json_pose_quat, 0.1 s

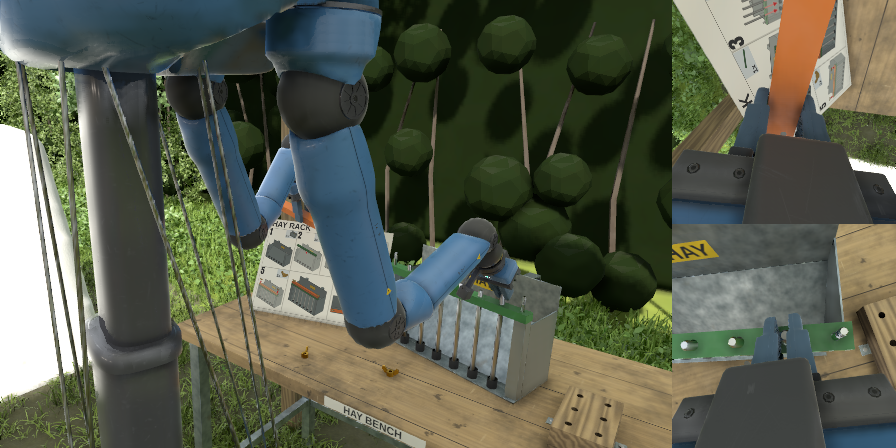R 663 -112 251, 68 12 -72, 18 -98 0, 11. L 503 493 317, 24 16 -96, -96 -8 -25, 30. Base. Camera -283 -752 687, 57 78 -26, 81 -58 3
{"right": {"position": [0.663, -0.112, 0.251], "rotation": [0.034, -0.924, -0.082, -0.372], "gripper": 0.011}, "left": {"position": [0.503, 0.493, 0.317], "rotation": [0.140, -0.733, 0.665, -0.037], "gripper": 0.030}, "base": [0.000, 0.000, 0.000]}

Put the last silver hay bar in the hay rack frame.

{"right": {"position": [0.663, -0.113, 0.240], "gripper": 0.030}, "left": {"position": [0.503, 0.493, 0.319], "gripper": 0.000}}
